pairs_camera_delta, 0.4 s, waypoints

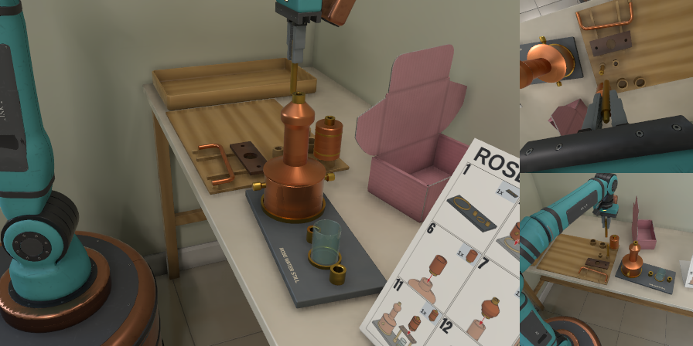R 70 -234 978, -2 87 49, -35 -47 81, 13. Camera 531, 2 -87 -49

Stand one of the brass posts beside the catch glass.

position x=+53 y=+20 z=-100 rotation rx=-0.3 ry=+1.8 rz=+0.9 grip=-13
